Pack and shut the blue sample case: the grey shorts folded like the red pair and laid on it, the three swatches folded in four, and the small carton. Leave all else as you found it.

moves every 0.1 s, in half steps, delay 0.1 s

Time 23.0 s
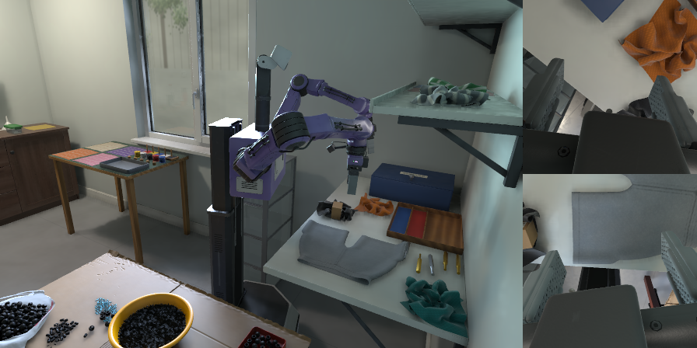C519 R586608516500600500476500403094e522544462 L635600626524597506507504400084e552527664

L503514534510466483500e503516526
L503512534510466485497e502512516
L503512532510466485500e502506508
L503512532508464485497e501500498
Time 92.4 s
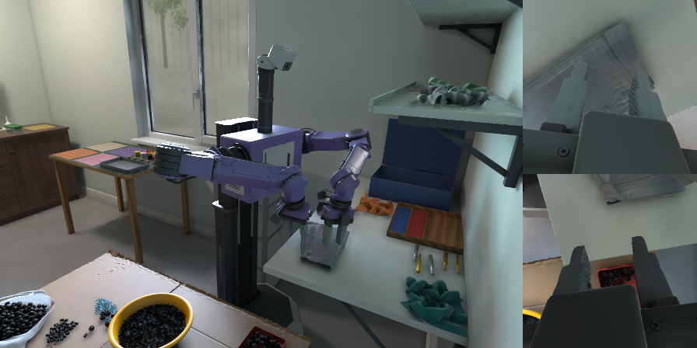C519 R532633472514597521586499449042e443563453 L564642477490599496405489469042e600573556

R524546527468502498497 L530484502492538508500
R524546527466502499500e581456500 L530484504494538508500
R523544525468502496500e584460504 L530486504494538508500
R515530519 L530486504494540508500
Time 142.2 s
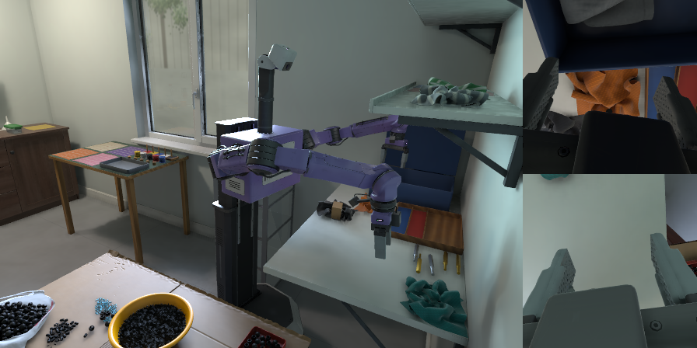C519 R594630449512599493450500414075e504562458 L668618623498600497568499427094e599590663

L442502479502538499500
L441500481502538499500
L440500479502538499500
L440500479501538498500
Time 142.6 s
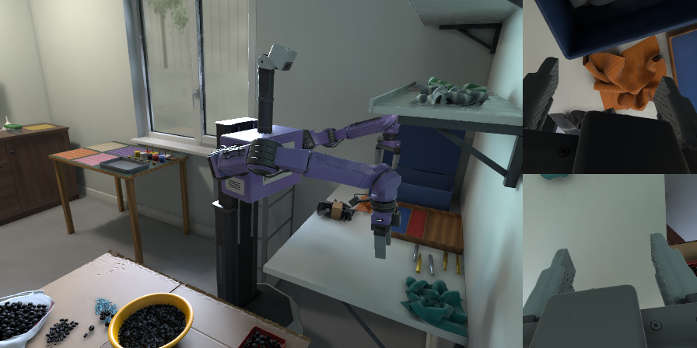C519 R594630449512599493450500414075e504562458 L656618619499600499547500412094e595593666

L440500479502538499500
L442500479500538500500
L443500481500538500500
L450504483500538500500
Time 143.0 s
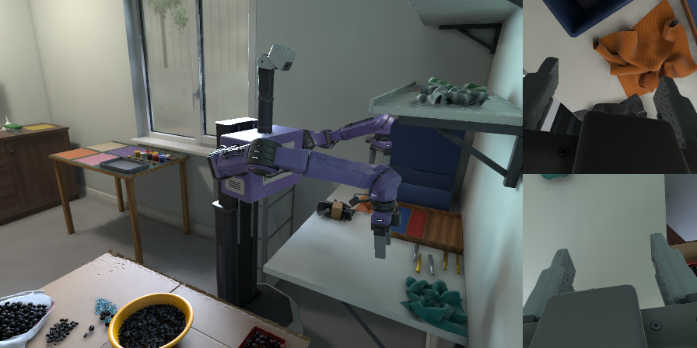C519 R594630449512599493450500414075e504562458 L647618616500600500528500404094e590596668

L454506484500538500500e484502509
L458508485500538500500e482498511
L460508484500538500500
L461508486501538502500
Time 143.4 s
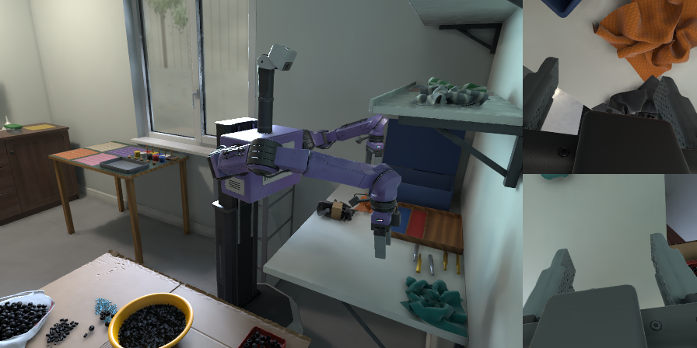C519 R594630449512599493450500414075e504562458 L638619612500600500501500400094e587597670

L461508486501536502500
L460510484501536502500
L460510484500538500500e487504506
L460510484500538500500e487502506
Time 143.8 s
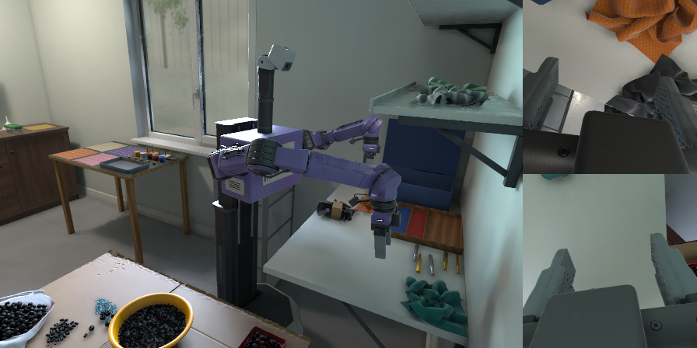C519 R594630449512599493450500414075e504562458 L631621610500600500479500402094e585598671

L461508486500538500500
L461510486500538500500
L465508485500536500500
L475506490501524502500
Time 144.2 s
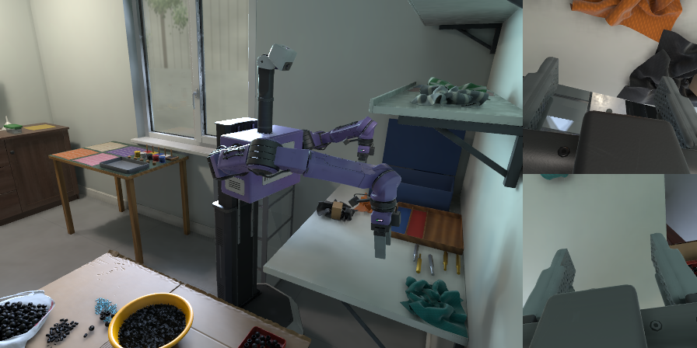C519 R594630449512599493450500414075e504562458 L624622607500600500456500410094e582599672

hold
hold
hold
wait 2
L481502470501498504500
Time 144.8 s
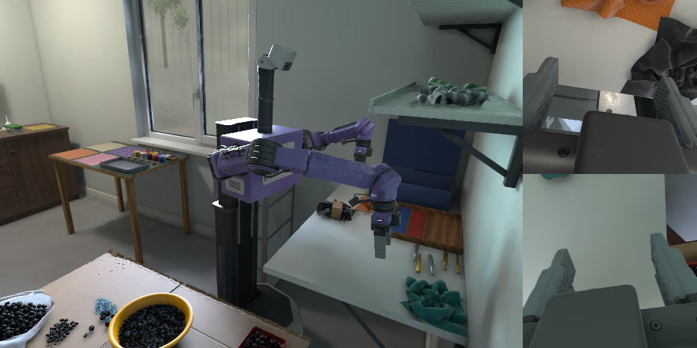C519 R594630449512599493450500414075e504562458 L622623606500600500449500414094e582599672

L460504438505494509500
L446504415508494512500
L442504410508492512500
L443504412506492513500
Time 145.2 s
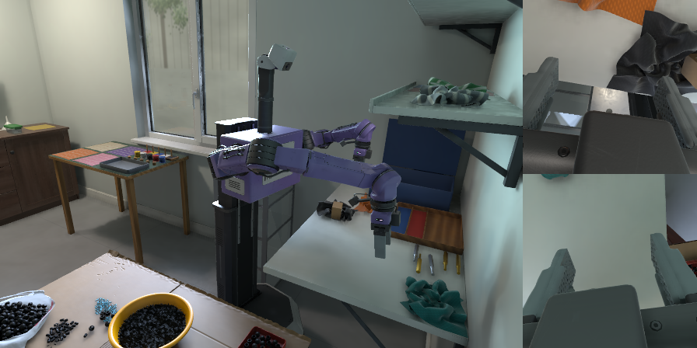C519 R594630449512599493450500414075e504562458 L618623600497600502451500413094e588595670

L441506415506492513500
L441510423506494515500
L440516432506496513500
L439520438504496513500
